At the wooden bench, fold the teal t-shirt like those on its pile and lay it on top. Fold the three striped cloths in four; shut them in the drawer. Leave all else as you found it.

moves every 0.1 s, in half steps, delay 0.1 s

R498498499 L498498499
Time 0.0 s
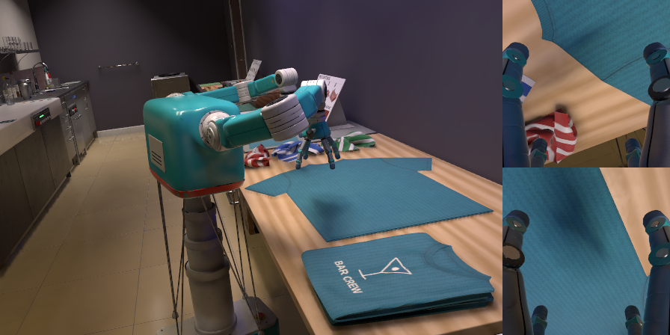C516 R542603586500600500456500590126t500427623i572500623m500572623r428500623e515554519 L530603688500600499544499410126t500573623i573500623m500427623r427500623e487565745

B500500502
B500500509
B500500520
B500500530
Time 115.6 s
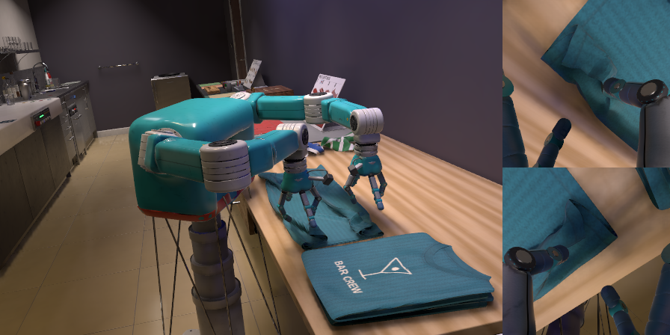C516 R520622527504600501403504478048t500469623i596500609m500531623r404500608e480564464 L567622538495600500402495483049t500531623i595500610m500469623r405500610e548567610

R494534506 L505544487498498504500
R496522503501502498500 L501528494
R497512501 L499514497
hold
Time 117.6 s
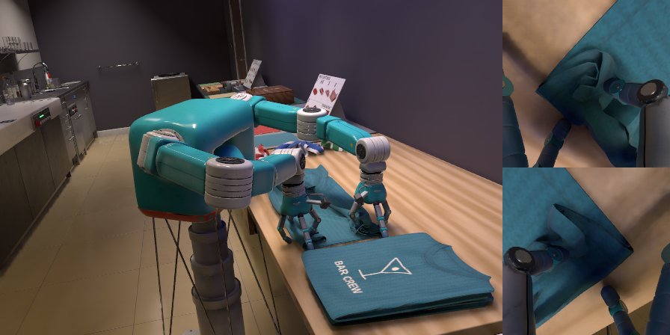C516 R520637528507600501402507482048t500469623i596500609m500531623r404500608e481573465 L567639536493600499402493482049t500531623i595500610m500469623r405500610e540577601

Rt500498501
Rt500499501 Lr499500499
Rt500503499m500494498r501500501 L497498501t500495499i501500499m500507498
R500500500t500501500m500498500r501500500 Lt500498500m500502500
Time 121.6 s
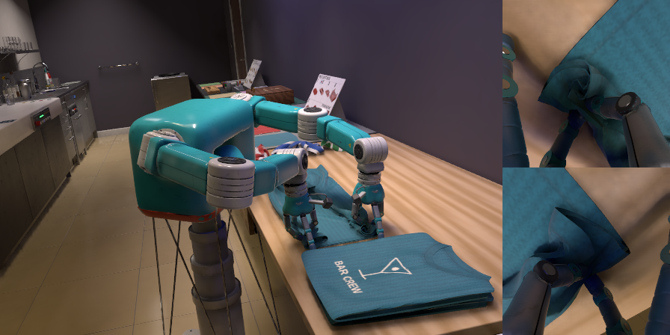C516 R522637529507600501402507482000t500493621i591500613m500506621r412500616e482574465 L566639535493600499402493482002t500508621i582500619m500493621r416500618e541577602

Ri494500504m500468469 Li496500502
Rt500524480r501500500 Li496500502r502500501
Lr501500500
Ri496500502r503500501
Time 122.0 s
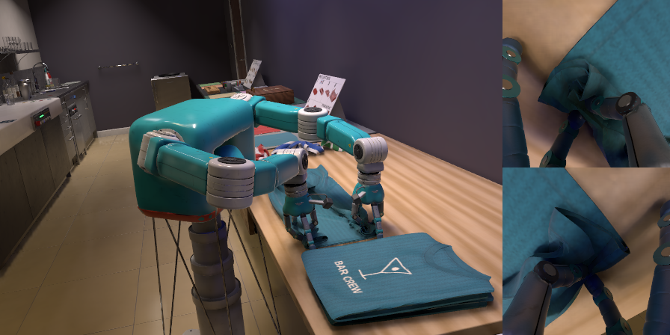C516 R522637529507600501402507482000t500493621i584500618m500506620r415500617e482574465 L566639535493600499402493482002t500508620i577500621m500493620r419500620e541577602

Ri496500502r505500503 Lr502500501
Ri496500502r506500503 Lr503500502
R499496502i496500502r506500503 L497496501r504500502
R498488504i496500502 L499486502r502500501
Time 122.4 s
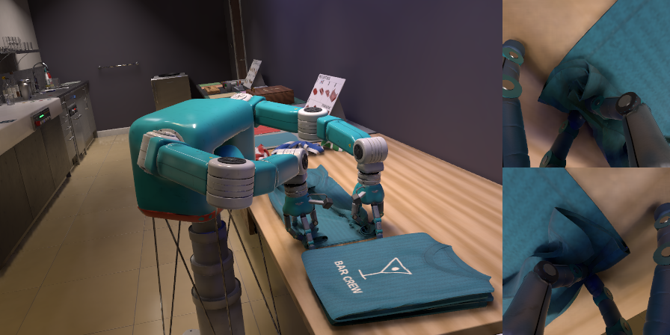C516 R522637529507600501402507482000t500493621i580500620m500506620r420500620e482574465 L566639535493600499402493482002t500508620i576500622m500493620r421500621e541577602

R496476507500502500500r504500502 L500474504501502498500
R494464508499502502500i497500501 L499462506t500477482r501500500
R492456511498502504500 L500454509499502497500
R492450516498504504500 L499450511499504497500
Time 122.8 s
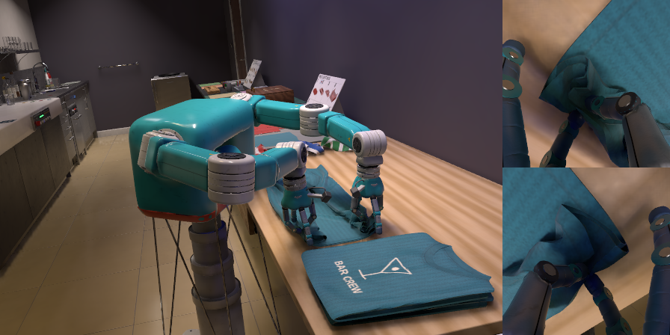C516 R521632530506600501402506483000t500493621i576500622m500506620r424500622e482571466 L566634536494600499402494483002t500508620i576500622m500493620r423500621e543575604

R492450519501504503500 L500448513499504497500r501500500
R492450519501504503500 L498446512502504496500
R491450520501504503500 L497448514502504496500
R491450522499504502500 L497450514501506498500
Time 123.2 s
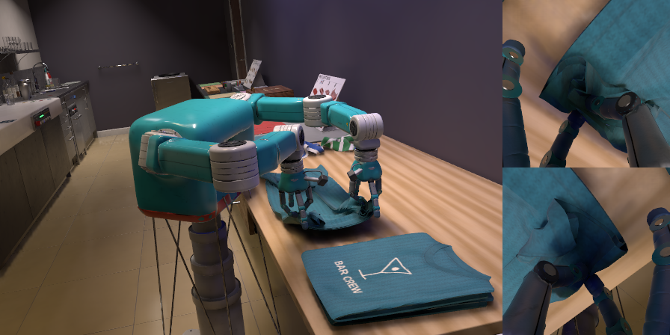C516 R519622534504600501401504486000t500493621i575500622m500506620r425500622e485566467 L566623539497600500401497486002t500508620i576500622m500493620r424500622e547569608

R492450523499506502500 L498450517500506500500
R492452523499508502500 L498450517500506500500
R491454525501508503500e513468518 L499450520499506497500
R492454528501506503500 L496452520499506497500
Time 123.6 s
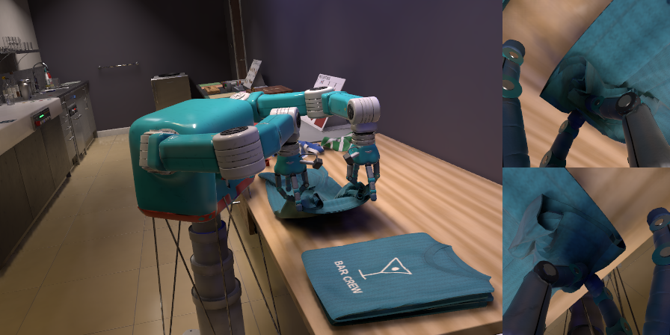C516 R517612539503600500400503491000t500493621i575500622m500506620r425500622e488560471 L566613542497600500401497490001t500508620i576500622m500493620r424500622e549563612

R491454529499506502500 L495454522501508498500
R491456529499506502500 L495456522501508498500
R491456529499506502500 L497456523501506498500
R491460529501506503500 L495460522501506498500
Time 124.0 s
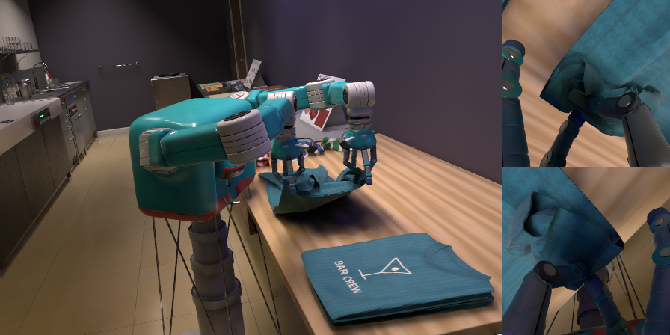C516 R516602545501600500400501495000t500493621i575500622m500506620r425500622e491553475 L565603547499600500400499495001t500508620i576500622m500493620r424500622e552557617

R492464528501506503500 L496466520
R494474520 L496474516500504500500
R495482513500502500500 L496482512
R496488507500502500500 L497490505
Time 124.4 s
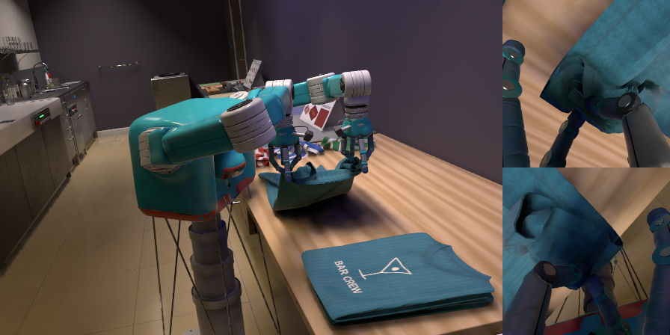C516 R514596550500600500400500498000t500493621i575500622m500506620r425500622e493549480 L565597551500600500400500499001t500508620i576500622m500493620r424500622e554553621

L497494501
hold
L498498499501500498500
hold
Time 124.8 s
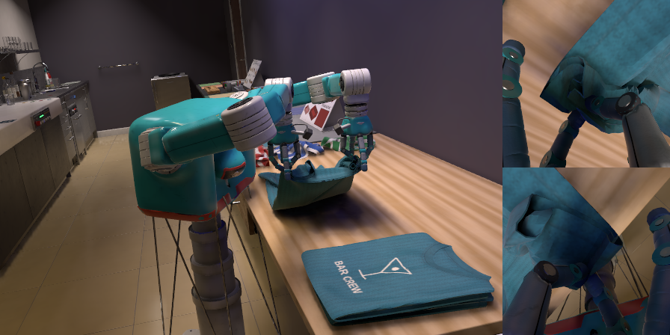C516 R514595551500600500400500499000t500493621i575500622m500506620r425500622e494548480 L565596551500600500400500499001t500508620i576500622m500493620r424500622e554553622

L499496502
L499496502
hold
hold
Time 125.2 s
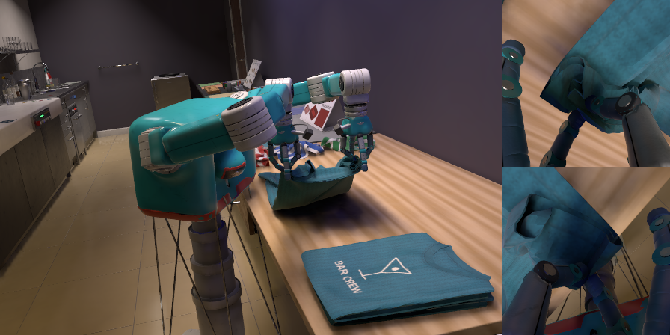C516 R514595551500600500400500499000t500493621i575500622m500506620r425500622e494548480 L565596551500600500400500499001t500508620i576500622m500493620r424500622e554553622

hold
B500500501
B499500507
B498500518
